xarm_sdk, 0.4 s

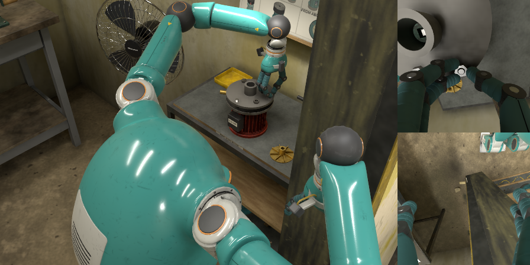R 182 -344 300, 0 0 -100, 0 100 0, 126, tips 0 -75 146, 12 74 147, -12 74 147. L 525 206 177, -1 0 -100, 100 -5 -1, 7, tips 0 12 144, 12 -14 146, -12 -12 146. Base. Camera -272 -660 1024, 38 64 -66, 85 -53 -3
right.set_servo_cartesian([181.5, -344.4, 300.5, 180.0, 0.1, -180.0])
right.set_gripper_position(850)
right.move_thumb(0.0, -74.9, 145.6)
right.move_index(11.5, 73.6, 146.7)
right.move_middle(-11.5, 73.6, 146.7)
left.set_servo_cartesian([524.9, 206.0, 176.8, -179.6, -0.2, 87.4])
left.set_gripper_position(51)
left.move_thumb(0.0, 11.8, 144.5)
left.move_index(11.5, -13.8, 146.0)
left.move_middle(-11.5, -11.7, 146.0)
base.move(0.0, 0.0, 0.0)

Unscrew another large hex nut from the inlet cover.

right.set_servo_cartesian([181.9, -344.1, 301.0, 180.0, 0.1, -180.0])
left.set_servo_cartesian([524.6, 209.9, 176.1, -180.0, -0.4, 141.6])
left.set_gripper_position(0)
left.move_thumb(0.0, 5.8, 142.5)
left.move_index(11.5, -8.7, 144.2)
left.move_middle(-11.5, -4.7, 144.0)
base.move(-0.2, -0.1, 0.0)
